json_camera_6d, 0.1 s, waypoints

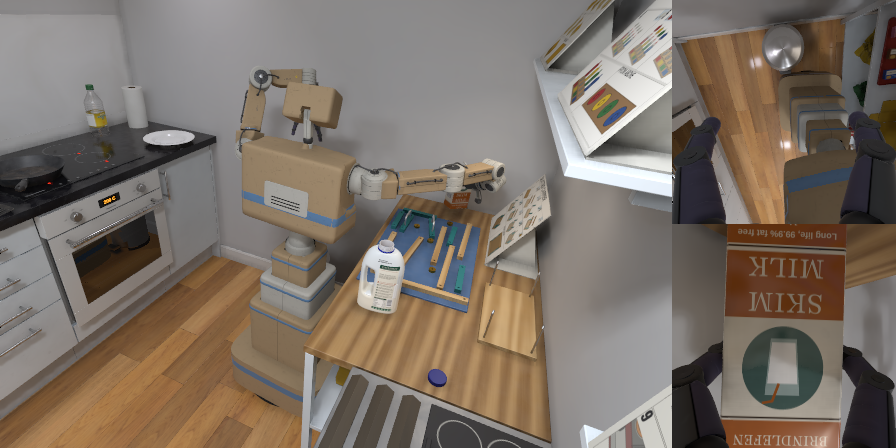R 571 -180 1775, -28 -5 96, -96 7 -28, 85, tips 0 -52 146, 0 50 147. L -139 -418 1822, -7 87 50, 89 28 -37, 126, tips 0 75 146, 0 -74 147. Base. Camera 837, 7 -86 -50
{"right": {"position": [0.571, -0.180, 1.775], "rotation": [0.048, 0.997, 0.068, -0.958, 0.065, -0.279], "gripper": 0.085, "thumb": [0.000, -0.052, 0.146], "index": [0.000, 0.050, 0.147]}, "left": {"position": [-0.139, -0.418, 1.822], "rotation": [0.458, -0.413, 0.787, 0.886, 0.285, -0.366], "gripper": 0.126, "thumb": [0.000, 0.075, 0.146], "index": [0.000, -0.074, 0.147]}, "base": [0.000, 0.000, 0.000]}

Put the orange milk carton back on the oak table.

{"right": {"position": [0.584, -0.158, 1.794], "rotation": [0.034, 0.998, 0.058, -0.973, 0.046, -0.226], "gripper": 0.071, "thumb": [0.000, -0.023, 0.143], "index": [0.000, 0.009, 0.139]}, "left": {"position": [-0.139, -0.417, 1.821], "rotation": [0.459, -0.413, 0.787, 0.886, 0.284, -0.367], "gripper": 0.126, "thumb": [0.000, 0.075, 0.146], "index": [0.000, -0.074, 0.147]}, "base": [0.000, 0.000, 0.000]}
